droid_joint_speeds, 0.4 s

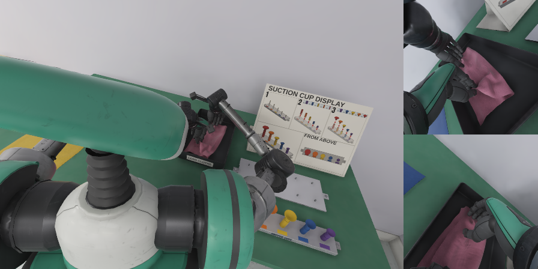R joints 77 46 -55 92 47 -87 54, 632 -252 22, -10 4 -99, 94 -32 -11, 34, tips 15 22 124, 21 71 125, 4 71 125, -12 72 121, -28 74 109. L joints 102 2 -90 85 60 -65 53, 514 -193 30, 1 0 -100, -80 60 0, 0, tips 14 -35 125, 22 -49 125, 4 -48 126, -12 -47 122, -28 -49 110. Torso joints 163. Base. Camera -104 -114 619, 74 -10 -67, -3 -99 11

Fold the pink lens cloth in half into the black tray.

[0.00, 0.00, 0.00, 0.00, 0.00, 0.00, 0.00, 0.62, 0.000, 0.000, 0.000, 0.001, 0.002, 0.000, 0.003, 0.000, 0.001, 0.000, 0.000, 0.000, 0.000, 0.000, 0.000, 0.03, 0.00, 0.04, 0.02, 0.03, -0.05, -0.01, 1.00, 0.000, 0.000, 0.000, 0.000, 0.000, 0.000, 0.000, 0.000, 0.000, 0.000, 0.000, 0.000, 0.000, 0.000, 0.000, 0.000, 0.000, 0.000, 0.000]
